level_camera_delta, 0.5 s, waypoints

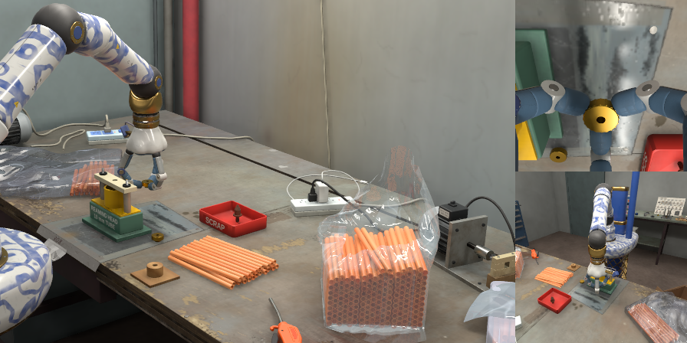R -238 650 1804, 0 100 0, 98 0 18, 20, tips 0 -19 132, 16 9 131, -15 8 132. Base. Camera 718, 1 32 95, 100 -2 0

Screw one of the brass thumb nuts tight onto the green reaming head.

R474450488500375500485t500505497i493496496m507496496 B500500500
